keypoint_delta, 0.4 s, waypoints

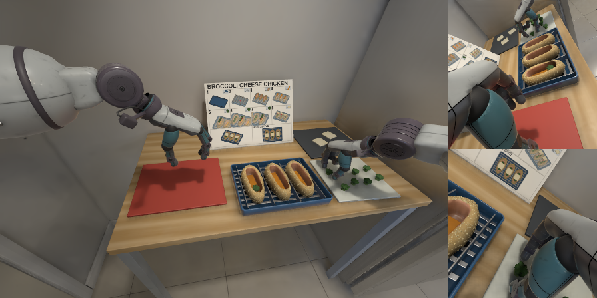R 414 475 479, 0 100 0, -15 0 99, 23, tips 21 28 153, 22 88 155, 9 54 93. L -106 338 395, -1 100 -1, -90 -1 -43, 67, tips 22 -14 153, 30 -101 155, 6 -102 155. Base. Camera 1368, 0 61 79, 100 0 0

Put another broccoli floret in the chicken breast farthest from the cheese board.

R499500501500500509503500488t500507500i501493500m500500500 L499500500497500497505500501t500500500i500501500m500499500 B500500500
